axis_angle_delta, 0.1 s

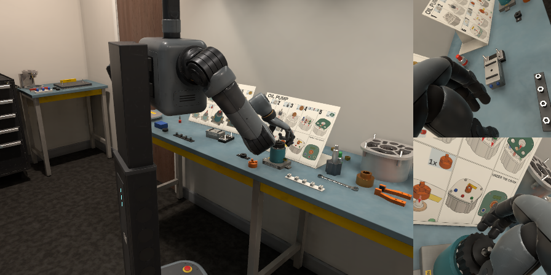R 546 -23 925, 0 1 -100, 93 -37 0, 68, tips 17 4 124, 27 89 125, 6 89 124, -13 41 66. L 296 596 1037, -1 0 -100, -70 71 0, 32, tips 16 -23 124, 26 -70 125, 6 -71 125, -13 -40 66. Base. Camera -371 -1119 1443, 42 84 -34, 90 -44 1

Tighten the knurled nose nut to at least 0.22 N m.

right position: -0.1 -0.1 0.1; rotation: 0.00 -0.02 1.00 29.0; gripper: 6.8; thumb: 0.0 0.0 0.0; index: 0.0 0.0 0.0; middle: 0.0 0.0 0.0; ring: 0.0 0.0 0.0
left position: 0.0 -0.2 0.1; rotation: 0.97 -0.20 -0.13 0.1; gripper: 3.2; thumb: 0.0 0.0 0.0; index: 0.0 0.0 -0.1; middle: 0.0 0.1 -0.1; ring: 0.0 0.0 0.0
base: 0.0 0.0 0.0
